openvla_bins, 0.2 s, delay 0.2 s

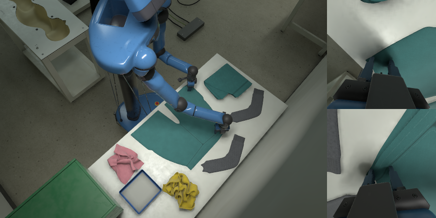R 404 166 1797, -2 43 90, -100 1 -3, 42. L 203 -173 1953, -3 44 90, 1 90 -43, 42. Base. Camera 2513, 3 -43 -90

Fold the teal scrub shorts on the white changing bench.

126 129 128 127 127 129 75 128 129 126 128 127 129 74 128 128 128
